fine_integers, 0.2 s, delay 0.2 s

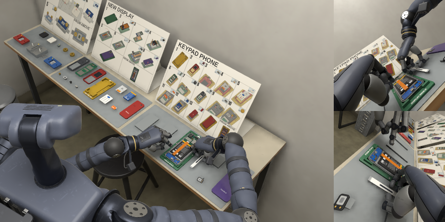R 557 -211 1, 1 5 -100, 25 97 5, 7, tips 18 31 107, 18 63 108, 6 43 74, -10 40 66, -22 39 60. L 516 -91 63, 55 -44 -71, -55 45 -71, 0, tips 21 -44 81, 18 -48 125, 6 -44 74, -10 -40 66, -22 -39 60. Base. Camera -264 -514 1177, 60 34 -72, 49 -87 0
55705,-21116,75,3898,31089,846,697,1753,3108,10663,1805,6264,10770,624,4346,7421,-1010,4039,6596,-2153,3903,5996,51592,-9099,6256,-11299,23762,-9834,0,2145,-4396,8057,1763,-4790,12461,587,-4353,7415,-988,-4000,6594,-2249,-3891,5983,0,0,0

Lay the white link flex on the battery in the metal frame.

55759,-21137,-73,3905,31088,832,284,1754,3508,10663,1805,5864,10770,621,4353,7461,-1013,4042,6599,-2108,3914,6026,51317,-8973,6273,-11303,23787,-9817,0,2142,-4406,8063,1761,-4780,12478,586,-4353,7405,-990,-4000,6585,-2248,-3892,5976,2,1,1
